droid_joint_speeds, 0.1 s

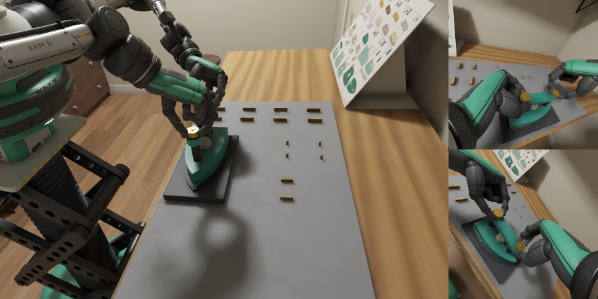R joints 120 46 -103 126 72 -64 61, 444 -41 139, 0 -2 -100, 90 43 -1, 15, tips 14 32 123, 24 63 125, 6 62 124, -10 43 56, -22 42 51. L joints 113 74 -117 134 48 -18 107, 446 64 130, 0 -82 -57, -100 1 -1, 9, tips 17 -29 124, 16 -62 124, 7 -45 63, -10 -43 56, -22 -42 51. Torso joints 229. Base. Camera 615 -492 442, -19 78 -60, 98 18 -9

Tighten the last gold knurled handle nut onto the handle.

[0.07, -0.63, 0.03, -0.06, -0.28, -1.19, 2.06, 1.00, 0.000, 0.000, 0.000, 0.000, 0.000, 0.000, 0.000, 0.000, 0.000, 0.000, 0.000, 0.000, 0.000, 0.000, 0.000, 0.02, 0.02, -0.03, -0.01, 0.04, 0.03, -0.05, 1.00, 0.000, 0.000, 0.000, 0.000, 0.000, 0.000, 0.000, 0.000, 0.000, 0.000, 0.000, 0.000, 0.000, 0.000, 0.000, 0.000, 0.000, 0.000, 0.00]
